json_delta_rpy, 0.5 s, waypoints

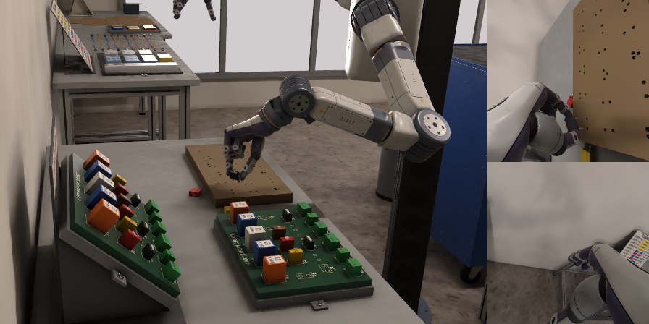R 614 -64 327, 0 0 -100, 100 0 0, 96, tips 15 -12 123, 21 106 124, 4 106 125, -13 107 122, -28 104 102. L 358 573 67, 21 35 -91, -85 52 0, 11, tips 16 -29 124, 16 -65 125, 6 -45 63, -10 -43 56, -22 -41 51. Base. Camera 149 1815 554, 14 -93 -35, -99 -17 4

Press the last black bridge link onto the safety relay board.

{"right": {"position": {"x": 0.0, "y": 0.1, "z": 0.0}}, "left": {"position": {"x": 1.2, "y": 0.8, "z": -7.8}, "rotation": {"roll": 15.2, "pitch": -9.1, "yaw": -30.2}, "grip": 0.00, "thumb": {"thumb_x": 1.0, "thumb_y": -13.7, "thumb_z": -4.1}, "index": {"index_x": 1.8, "index_y": 13.9, "index_z": -4.0}, "middle": {"middle_x": 0.0, "middle_y": -0.1, "middle_z": 0.0}, "ring": {"ring_x": -0.1, "ring_y": -0.2, "ring_z": -0.2}, "little": {"little_x": 0.3, "little_y": 0.0, "little_z": 0.0}}, "base": {"forward": -0.1, "left": 0.1, "turn_left": 0.0}}
